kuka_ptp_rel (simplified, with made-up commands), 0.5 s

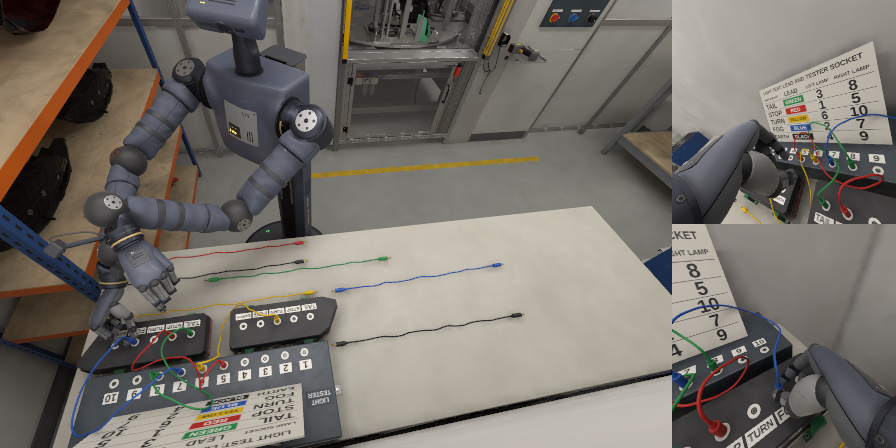R joints 66 5 -75 55 40 -39 82, 721 92 95, 12 61 -79, 99 -17 1, 0, tips 16 37 124, 17 57 126, 6 45 63, -10 43 56, -22 42 51. L joints 54 -14 -14 77 -60 -115 64, 633 194 265, 19 26 -95, -18 -94 -30, 6, tips 15 -31 124, 15 -62 125, 7 -44 75, -10 -40 66, -21 -39 59. Torso joints 741. Base. Camera 681 621 908, -55 -26 -79, -50 86 6

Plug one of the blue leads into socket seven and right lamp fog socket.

R: PTP_REL {A1 0.59, A2 1.89, A3 0.94, A4 4.58, A5 -1.33, A6 -2.17, A7 1.77}
R: GRIP(4.3)
R: SET_thumb({thumb_x -3.2, thumb_y -38.1, thumb_z 18.2})
R: SET_index({index_x -6.6, index_y 39.7, index_z 19.7})
L: PTP_REL {A1 -0.32, A2 -0.01, A3 -0.30, A4 1.04, A5 -0.29, A6 -0.44, A7 -0.45}
